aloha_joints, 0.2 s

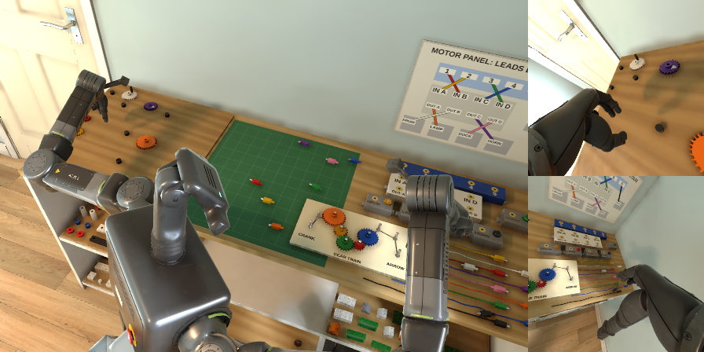R joints 122 41 -73 87 -101 97 -136, 564 -215 325, 0 0 -100, 100 0 0, 96, tips 15 -12 123, 21 106 124, 4 106 125, -13 107 122, -28 104 102. L joints 116 129 -83 87 55 -81 40, 92 809 98, 0 -1 -100, -7 -100 1, 36, tips 15 -21 124, 24 -72 125, 6 -73 125, -10 -40 66, -22 -39 59. Torso joints 180. Base. Camera -47 -501 1058, 37 59 -72, 87 -49 4
[2.021, 2.243, -1.447, 1.518, 0.956, -1.408, 0.692, 0.38, 0.015, -0.021, 0.124, 0.024, -0.072, 0.125, 0.006, -0.073, 0.125, -0.010, -0.040, 0.066, -0.022, -0.039, 0.059, 2.127, 0.722, -1.265, 1.525, -1.768, 1.693, -2.378, 1.00, 0.015, -0.012, 0.123, 0.021, 0.106, 0.124, 0.004, 0.106, 0.125, -0.013, 0.107, 0.122, -0.028, 0.104, 0.102, 0.180, 0.000, 0.000, 0.000]

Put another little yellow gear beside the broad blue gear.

[2.002, 2.265, -1.413, 1.371, 0.962, -1.345, 0.596, 0.37, 0.015, -0.021, 0.124, 0.024, -0.072, 0.125, 0.006, -0.073, 0.125, -0.010, -0.040, 0.066, -0.022, -0.039, 0.059, 2.127, 0.722, -1.266, 1.525, -1.768, 1.693, -2.378, 1.00, 0.015, -0.012, 0.123, 0.021, 0.106, 0.124, 0.004, 0.106, 0.125, -0.013, 0.107, 0.122, -0.028, 0.104, 0.102, 0.180, 0.000, 0.000, 0.000]
